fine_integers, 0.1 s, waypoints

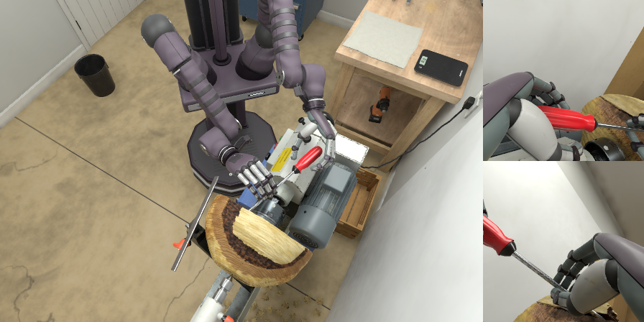R 782 -12 1240, 84 42 -34, 31 16 94, 3, tips 15 33 139, 21 51 140, 4 51 140, -12 52 136, -28 54 121. L 715 110 1240, 55 -60 -57, -78 -62 -10, 50, tips 15 -9 139, 21 -75 141, 4 -75 140, -12 -75 136, -28 -78 120. Camera 1102 -148 2053, -47 9 -88, 24 97 -3
78190,-1197,124017,11383,18507,12860,268,1531,3323,13945,2071,5103,14020,383,5079,14027,-1230,5151,13605,-2764,5445,12088,71482,10965,123995,22564,-11527,12371,5032,1517,-942,13948,2100,-7453,14063,356,-7495,14042,-1238,-7490,13582,-2762,-7769,12036

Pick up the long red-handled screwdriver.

78148,-1211,124074,11395,18566,12801,0,1332,3922,13746,2067,5070,14006,382,5059,14017,-1229,5209,13595,-2763,5552,12087,70870,11598,127678,23669,-12808,11410,5046,1499,-919,14020,2106,-7454,14112,360,-7503,14037,-1244,-7440,13533,-2758,-7784,12022
